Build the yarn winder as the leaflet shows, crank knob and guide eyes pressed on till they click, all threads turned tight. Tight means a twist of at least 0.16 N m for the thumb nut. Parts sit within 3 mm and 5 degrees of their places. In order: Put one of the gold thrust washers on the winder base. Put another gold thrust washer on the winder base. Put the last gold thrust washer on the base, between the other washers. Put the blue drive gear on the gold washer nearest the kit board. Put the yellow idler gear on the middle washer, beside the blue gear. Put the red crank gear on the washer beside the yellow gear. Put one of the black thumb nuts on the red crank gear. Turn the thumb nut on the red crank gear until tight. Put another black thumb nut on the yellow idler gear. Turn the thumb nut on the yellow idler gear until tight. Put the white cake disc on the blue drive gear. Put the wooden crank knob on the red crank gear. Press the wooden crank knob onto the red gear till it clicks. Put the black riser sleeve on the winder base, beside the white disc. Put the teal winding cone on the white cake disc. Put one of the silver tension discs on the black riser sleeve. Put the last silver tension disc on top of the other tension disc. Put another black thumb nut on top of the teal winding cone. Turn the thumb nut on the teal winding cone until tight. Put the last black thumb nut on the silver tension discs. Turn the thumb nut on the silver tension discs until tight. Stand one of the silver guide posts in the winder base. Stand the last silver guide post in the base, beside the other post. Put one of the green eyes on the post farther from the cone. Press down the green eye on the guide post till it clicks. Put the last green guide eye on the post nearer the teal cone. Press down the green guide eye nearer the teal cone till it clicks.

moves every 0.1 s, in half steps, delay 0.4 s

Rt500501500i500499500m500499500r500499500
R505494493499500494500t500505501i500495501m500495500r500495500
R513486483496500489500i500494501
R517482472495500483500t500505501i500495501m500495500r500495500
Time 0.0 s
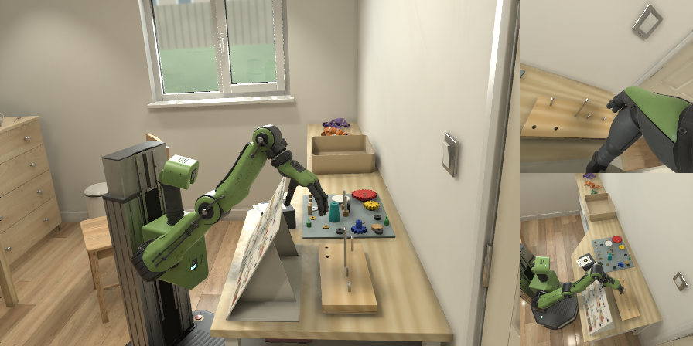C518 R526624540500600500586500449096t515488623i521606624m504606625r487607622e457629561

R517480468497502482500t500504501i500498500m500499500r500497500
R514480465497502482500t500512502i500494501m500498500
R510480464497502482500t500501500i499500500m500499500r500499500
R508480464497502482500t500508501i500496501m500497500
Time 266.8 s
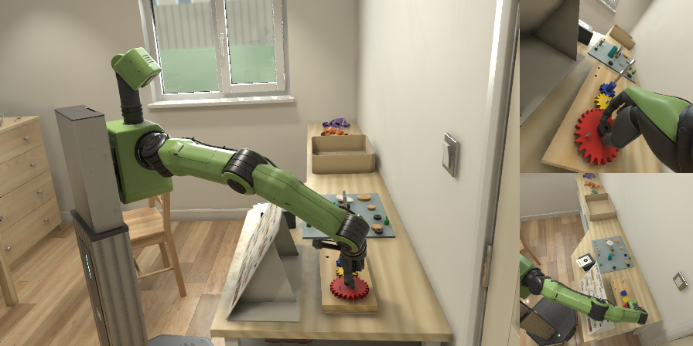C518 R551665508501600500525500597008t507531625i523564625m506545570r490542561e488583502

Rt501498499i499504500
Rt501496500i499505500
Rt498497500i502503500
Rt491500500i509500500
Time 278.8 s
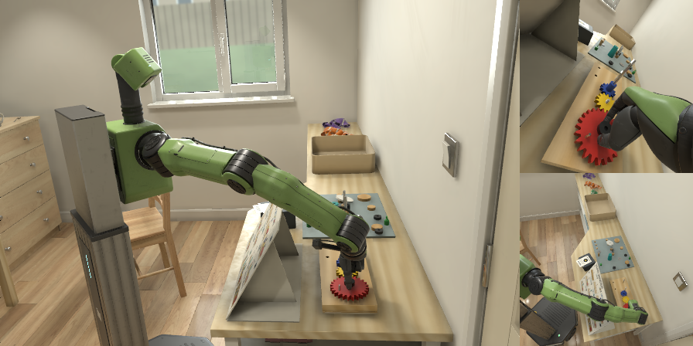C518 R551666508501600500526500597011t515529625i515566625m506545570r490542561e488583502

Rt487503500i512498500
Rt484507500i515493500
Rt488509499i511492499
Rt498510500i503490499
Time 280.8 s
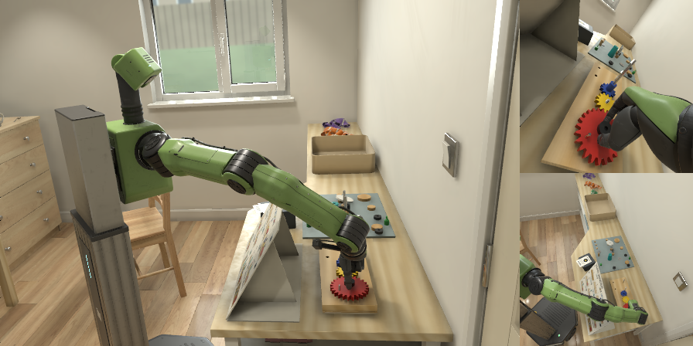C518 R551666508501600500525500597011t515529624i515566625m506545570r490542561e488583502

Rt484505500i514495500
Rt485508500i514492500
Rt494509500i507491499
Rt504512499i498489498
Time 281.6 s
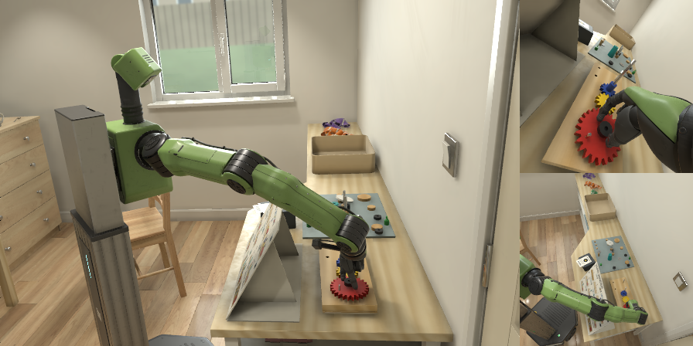C518 R551665508501600500526500597004t498534624i531562624m506545570r490542561e488583502

Rt513511497i494490495
Rt514512496i494490495
Ri494489495
Rt514515495i495488495
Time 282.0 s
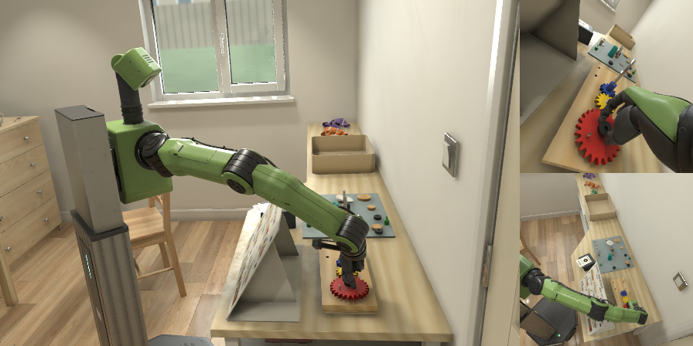C518 R551665508501600500526500597004t502534625i527561625m506545570r490542561e488583502

Ri495487496
Rt512517495
Rt506501499i497501500
Rt504498499i499502500
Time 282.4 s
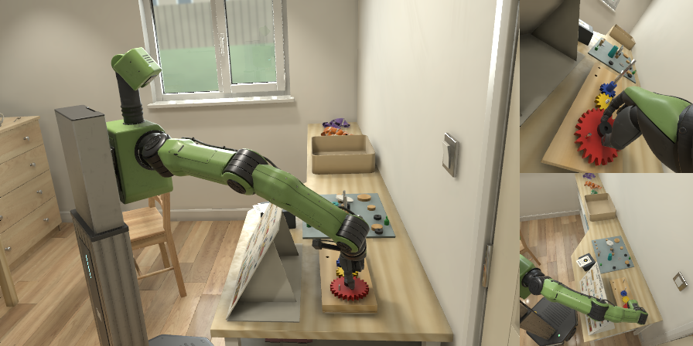C518 R551666508501600500525500597009t507531625i521564625m506545570r490542561e488583502

Rt502496499i499504500
Rt499497500i501503500
Rt492499500i507501500
Rt485504500i513497500
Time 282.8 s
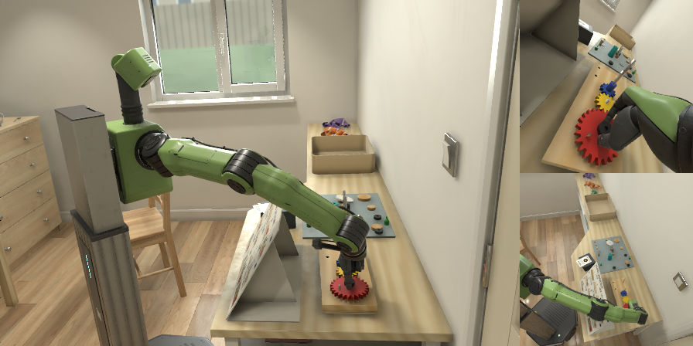C518 R551665508501600500525500597013t515528625i515568625m506545570r490542561e488583502

Rt484508500i515493500
Rt489509500i509492499
Rt500511499i501490498
Rt509514499i494487497
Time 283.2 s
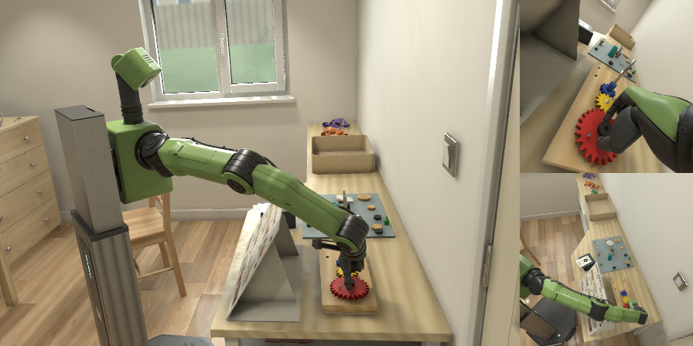C518 R551665508501600500526500597017t511526624i519570625m506545570r490542561e488583502

Rt513515498i493486496
Rt514510499i494490497
Ri494490496
Rt514510498i494490496
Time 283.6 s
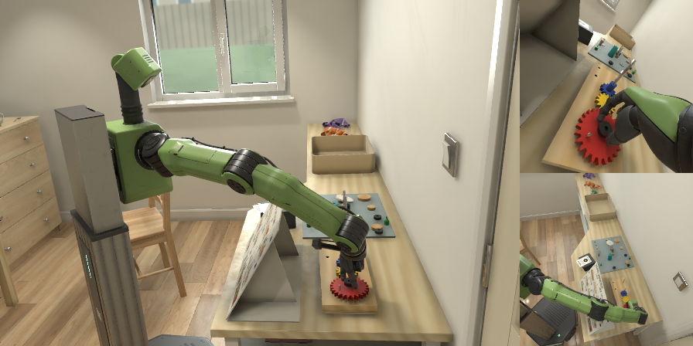C518 R551665508501600500526500597002t499535624i530560624m506545570r490542561e488583502

Rt514511497i493490496
Rt514512496i493489495
Rt515514495i494488495
Rt514516495i495487495
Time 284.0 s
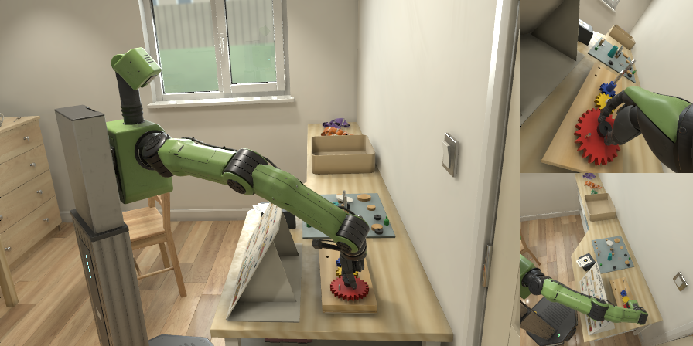C518 R551665508501600500526500597005t502534625i527562625m506545570r490542561e488583502

Rt513517494
hold
Rt505500499i498501500
Rt502497499i498504500
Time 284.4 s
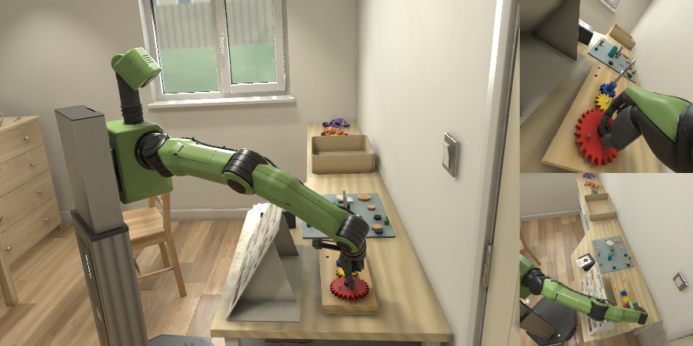C518 R551666508501600500525500597010t508530625i520565625m506545570r490542561e488583502

Rt500497500i499504500
R498500500t495499500i504502500
Rt488502500i511499500
Rt484506500i515494500
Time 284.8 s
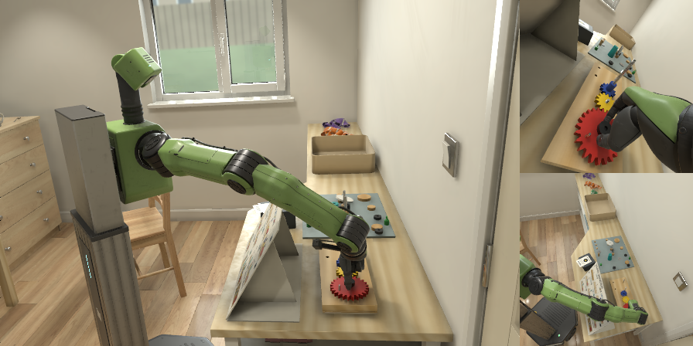C518 R551666508501600500525500597014t515527624i515568625m506545570r490542561e488583502

Rt486508500i513492500
Rt495510500i504491499
Rt506513499i496488497
Rt512515498i492486496
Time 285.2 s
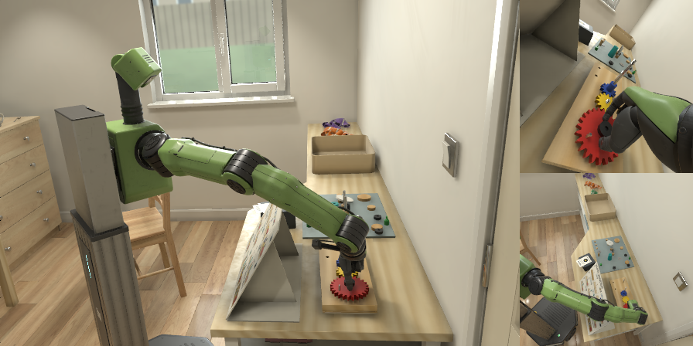C518 R551666508501600500526500597016t507527624i523570625m506545570r490542561e488583502

R500500502t514510499i494490497
hold
Rt514510498i495491496
Rt514512497i494490496
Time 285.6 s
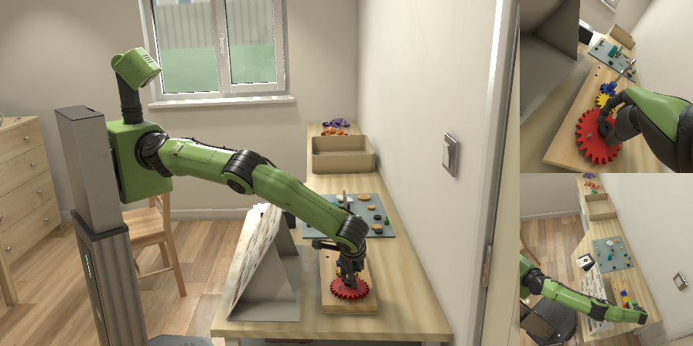C518 R551666507501600500526500597002t499535625i529559624m506545570r490542561e488583502

Rt514513496i494490495
Rt514514495i494489495
Ri494488495
Rt512516494
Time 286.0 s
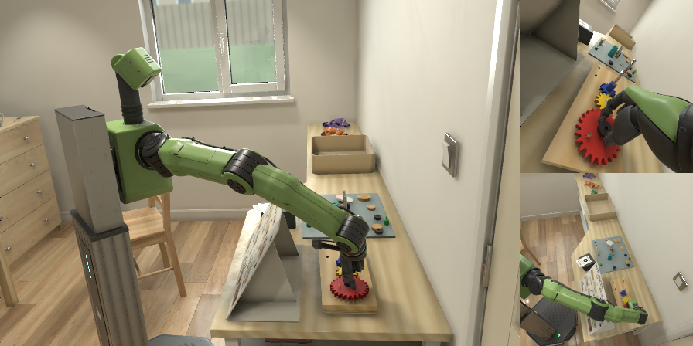C518 R551666508501600500526500597005t503533625i526561625m506545570r490542561e488583502

Rt510517494i497486496
Rt504501499i497502500
Rt502498499i498504500
Rt501496500i499505500
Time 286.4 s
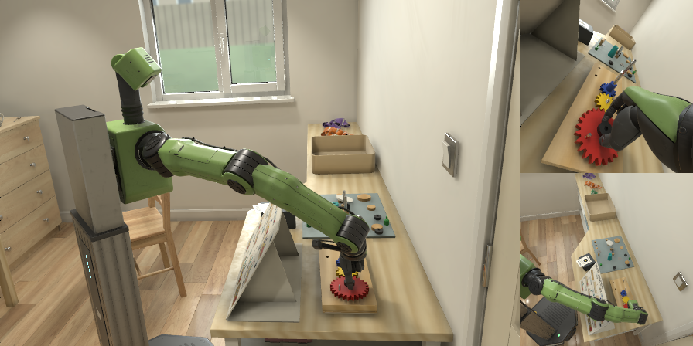C518 R551666508501600500525500597010t511529625i518565625m506545570r490542561e488583502

Rt498497500i502504500
Rt491500500i508501500
Rt485505500i514496500
Rt485508500i515492500
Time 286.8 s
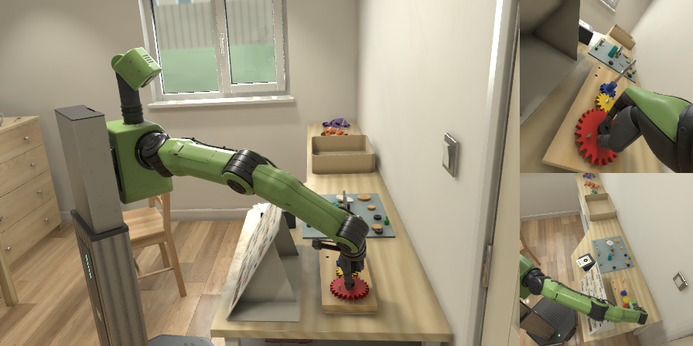C518 R551666508501600500525500597014t515527624i515568625m506545570r490542561e488583502

Rt492509500i508491500
Rt502511499i499489498
Rt510514498i493486496
Rt512515498i493486496
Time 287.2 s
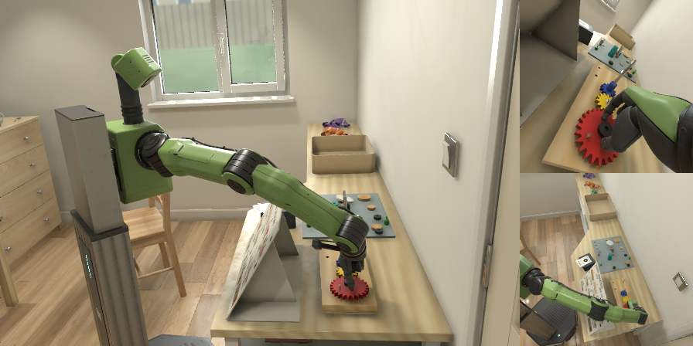C518 R551666508501600500526500597014t503528624i526568625m506545570r490542561e488583502

Rt513510499i494491497
Rt513509499
Rt514510498i494491496
Rt514512496i494490495
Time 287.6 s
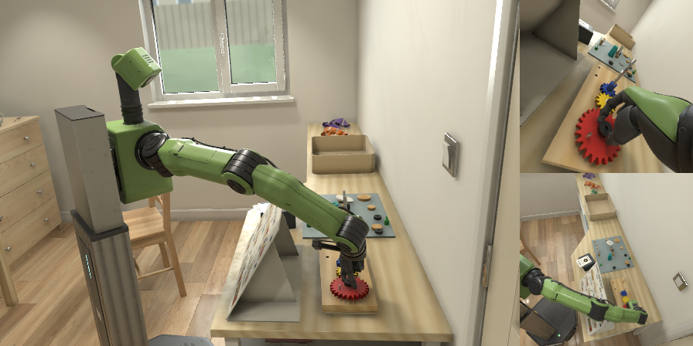C518 R551666508501600500526500597001t500536624i529559624m506545570r490542561e488583502

Rt514513496i494489495
Rt514514495i494489495
Ri495487495
Rt512517494
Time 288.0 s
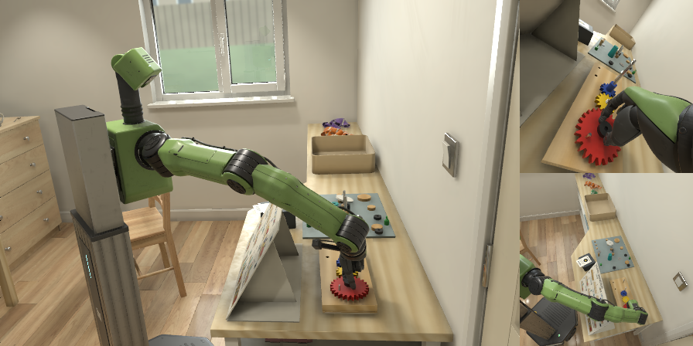C518 R551666508501600500526500597005t503533625i525562625m506545570r490542561e488583502

Ri499486496
Rt504499499i498503500
Rt503496499i499505500
Rt500496500
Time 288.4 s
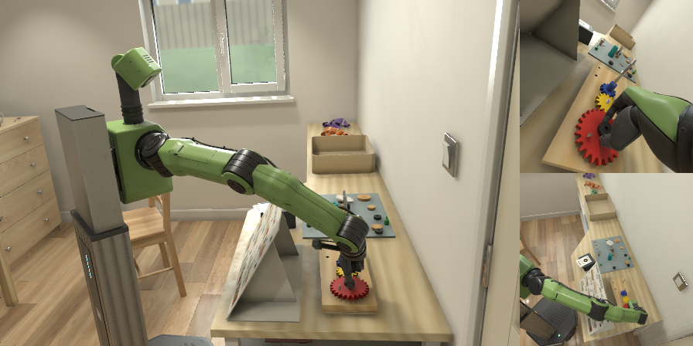C518 R551666508501600500525500597011t511529625i517565625m506545570r490542561e488583502

Rt493498500i505502500
Rt486503500i512498500
Rt484507500i515494500
Rt488509500i511492500
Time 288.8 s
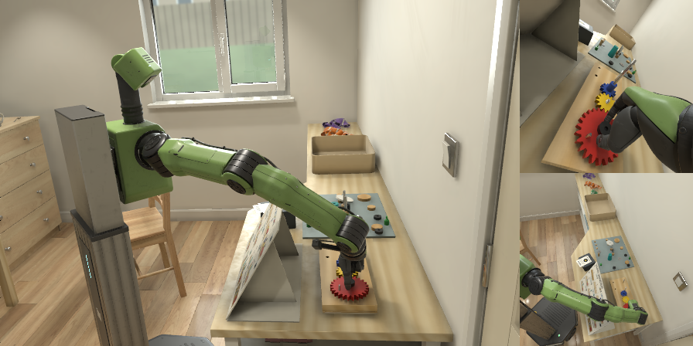C518 R551666508501600500526500597016t516526624i515570625m506545570r490542561e488583502

Rt498510500i503491499
Rt508513499i496487497
Rt512515498i492485496
Rt514510499i494490497
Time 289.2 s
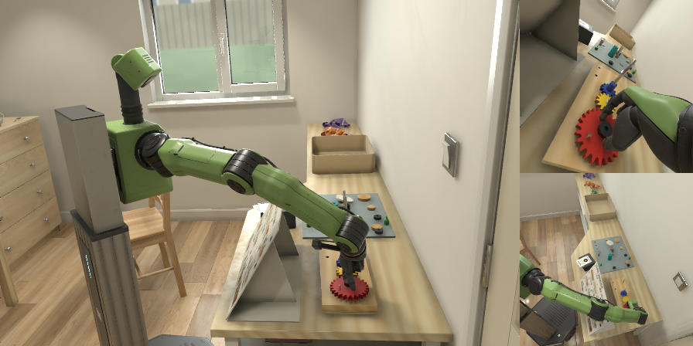C518 R551666508501600500526500597009t498531624i530565625m506545570r490542561e488583502

hold
Rt514510498i495490496
Rt514511497i494490495
Rt515512496i493490495
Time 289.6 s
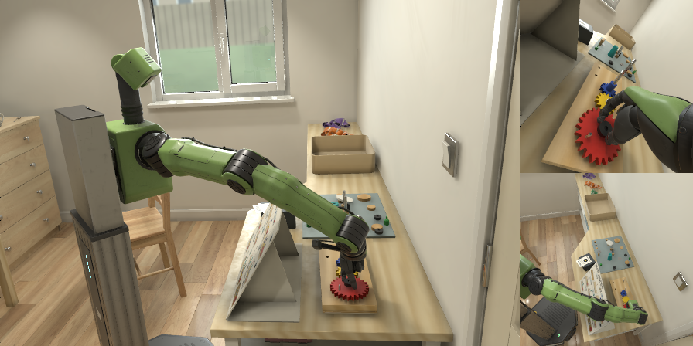C518 R551666508501600500526500597002t500536624i528560625m506545570r490542561e488583502

Rt515513495i493489495
Rt515515495i494488495
Ri495486495
Rt511518495
